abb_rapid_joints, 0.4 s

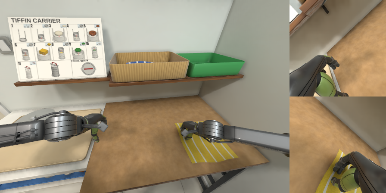R joints 79 79 -99 130 -140 58 -112, 409 -302 795, 0 -1 -100, 100 -2 0, 14, tips 16 32 124, 24 61 125, 6 61 125, -10 40 66, -22 39 59. L joints 106 55 -106 134 52 -70 80, 432 155 908, 9 -1 -100, -98 15 -9, 76, tips 15 -1 124, 24 -92 125, 7 -92 125, -10 -40 66, -22 -39 59. Torso joints 327. Base. Head -9 34. Camera 108 -14 1313, 81 -12 -57, -15 -99 0
T_ROB_R: MoveAbsJ [79.1,79.0,-99.4,130.0,-140.4,58.1,-111.7], vmax, fine, tool0;
T_ROB_R: g_MoveTo 14.1;
T_ROB_R: Set_thumb [15.5,31.9,124.5];
T_ROB_R: Set_index [23.9,60.8,125.2];
T_ROB_R: Set_middle [6.2,61.3,125.3];
T_ROB_R: Set_ring [-9.9,40.0,66.2];
T_ROB_R: Set_little [-21.6,39.3,59.3];
T_ROB_L: MoveAbsJ [106.1,54.8,-106.1,134.3,52.3,-70.0,79.8], vmax, fine, tool0;
T_ROB_L: g_MoveTo 75.8;
T_ROB_L: Set_thumb [14.8,-1.2,124.4];
T_ROB_L: Set_index [23.9,-91.8,125.2];
T_ROB_L: Set_middle [6.7,-92.2,125.3];
T_ROB_L: Set_ring [-10.2,-40.4,66.1];
T_ROB_L: Set_little [-21.6,-39.2,59.4];
Set_torso [326.6];
Set_base [0.0,0.0,0.0];
Set_head [-8.6,34.5];

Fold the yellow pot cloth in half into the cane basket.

T_ROB_R: MoveAbsJ [78.0,71.5,-98.4,130.7,-142.7,64.0,-105.3], vmax, fine, tool0;
T_ROB_R: g_MoveTo 14.2;
T_ROB_R: Set_thumb [18.0,31.7,124.6];
T_ROB_R: Set_index [24.2,61.5,125.0];
T_ROB_R: Set_middle [6.2,60.9,125.4];
T_ROB_R: Set_ring [-9.9,40.0,66.3];
T_ROB_R: Set_little [-21.2,39.5,59.1];
T_ROB_L: g_MoveTo 75.9;
T_ROB_L: Set_thumb [14.7,-1.0,124.3];
T_ROB_L: Set_index [23.9,-92.0,125.2];
T_ROB_L: Set_middle [6.7,-92.4,125.4];
T_ROB_L: Set_ring [-9.8,-40.4,66.1];
T_ROB_L: Set_little [-21.1,-38.5,59.5];
